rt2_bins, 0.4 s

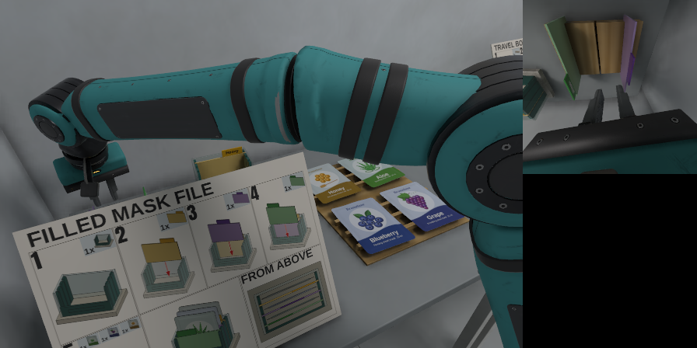R 525 745 143, 29 17 -94, -48 88 1, 24. Camera -15 463 527, 82 -8 -56, -13 -99 -5

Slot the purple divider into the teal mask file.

0 116 144 127 127 128 105 200
